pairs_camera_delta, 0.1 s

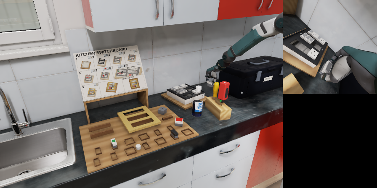R 489 -84 1310, 6 90 44, -39 -38 84, 26, tips 16 18 124, 15 74 125, 7 45 64. Base. Camera 652, -6 -91 -42

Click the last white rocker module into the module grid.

position x=-44 y=-7 z=+22 rotation rx=-0.2 ry=-2.3 rz=-1.1 grip=-15 thumb thumb_x=+0 thumb_y=+7 thumb_z=-1 index index_x=+1 index_y=-6 index_z=-1 middle middle_x=+0 middle_y=+0 middle_z=+0 | base forward=+0 left=+0 turn_left=+0.0
